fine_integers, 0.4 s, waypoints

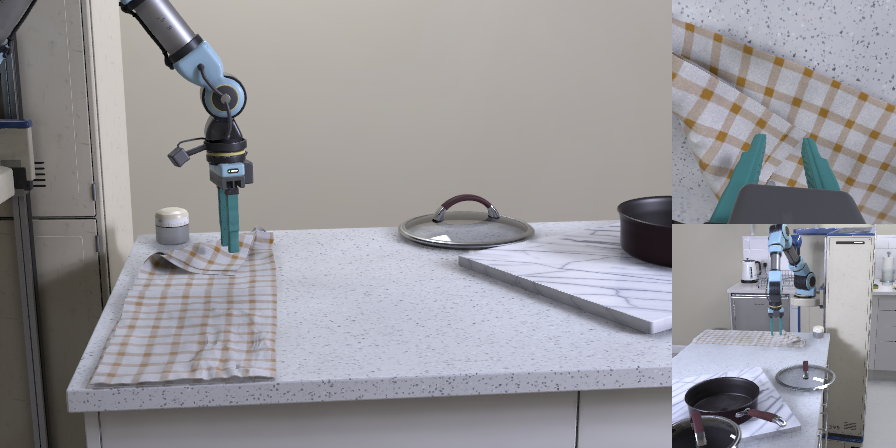R 644 -192 53, 1 0 -100, 37 -93 0, 34. Camera 839 -1785 477, -1 97 -24, 100 1 -1
64450,-19229,5349,-30824,-5895,-131,3387

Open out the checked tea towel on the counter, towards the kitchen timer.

64584,-19071,4255,-30670,-6645,-118,2910
